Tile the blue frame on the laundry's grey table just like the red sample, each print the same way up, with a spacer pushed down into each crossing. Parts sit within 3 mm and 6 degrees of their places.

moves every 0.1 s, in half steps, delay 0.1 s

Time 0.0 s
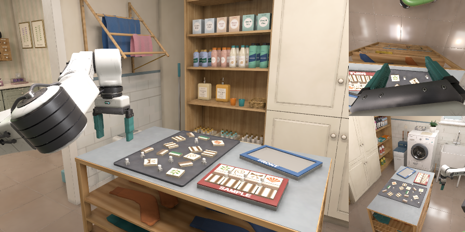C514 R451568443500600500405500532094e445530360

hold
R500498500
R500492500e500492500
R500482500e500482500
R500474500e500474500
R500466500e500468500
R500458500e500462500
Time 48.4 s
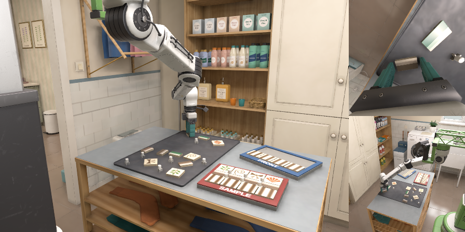C514 R519617600500600500522500402067e515521523

hold
hold
hold
hold
hold
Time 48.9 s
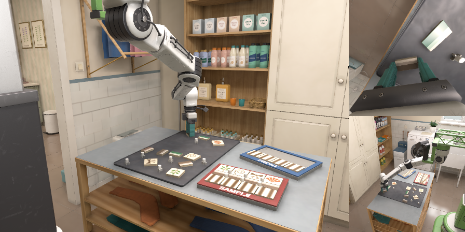C514 R519617601500600500522500402056e515521523

hold
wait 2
R500478500
R502460497
R515450486500496500500e550468480
R528454473500492500500e561468469
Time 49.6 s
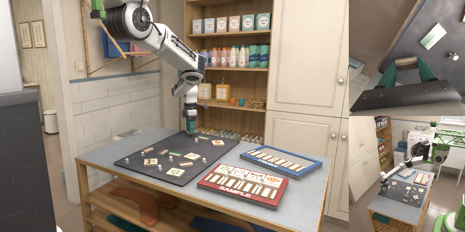C514 R520611599500600500523500403055e521517521

R553466450500490500500e573478447
R574484428499488502500e575486431
R587496418499488502500e571490423
R591498416499486502500e563492423
R592498414500486500500e559492419
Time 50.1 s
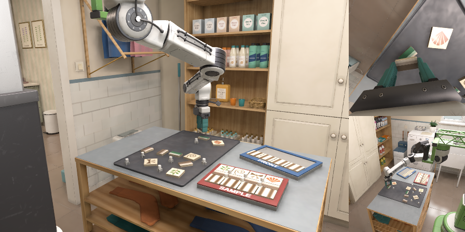C514 R539606581500600500533500406055e539513502

R593498413500486500500e552490421
R591500413500486500500e543490422
R592500414500486500500e537488425
R592500414500486500500e531488428
R593500413497486500500e525492434
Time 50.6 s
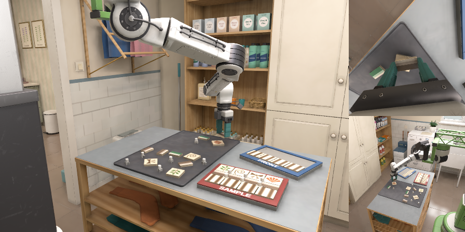C514 R563606558500600501545501411055e550510481

R591500413497486500500e521488438
R591498416500486500500
R590498417500486500500
R585500421500488500500
R572502431500490500500e506496465
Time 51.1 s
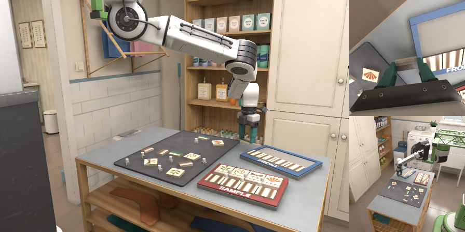C514 R587606536499600500556500417055e554508466

R561506443500490500500e502498477
R542516461e497506490
R524524478498498499500
R510516490500498497500
hold
